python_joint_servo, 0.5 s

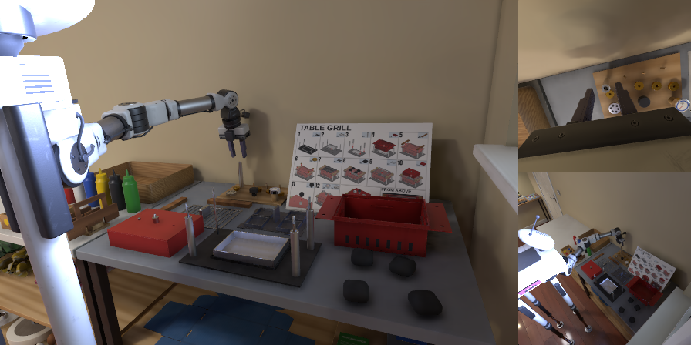R joints -27 95 89 54 92 81 153, 965 2 145, 24 0 -97, 0 -100 0, 38. Torso joints 623. Base. Camera -128 -604 423, 87 42 -28, 41 -91 -6
arm.servo_j([-0.472, 1.663, 1.562, 0.937, 1.614, 1.417, 2.666])
arm.gripper.move(0.038)
torso.move(0.623)
base.move(0.000, 0.000, 0.000)

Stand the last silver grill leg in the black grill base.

arm.servo_j([-0.482, 1.606, 1.594, 0.961, 1.643, 1.357, 2.647])
